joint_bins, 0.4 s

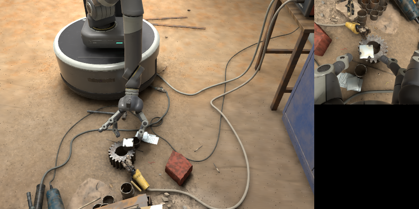R joints -35 47 -8 127 44 -39 102, 592 162 113, 67 -7 -74, -10 -100 0, 78, tips 0 -52 176, 30 123 158, 0 49 178, -30 123 159. Torso joints 82. Camera 1408 290 1097, -72 0 -70, -1 100 1

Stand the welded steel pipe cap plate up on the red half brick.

135 143 129 113 122 129 129 118 128 127 128 128 127 129 128 128 129 128 128 128 128
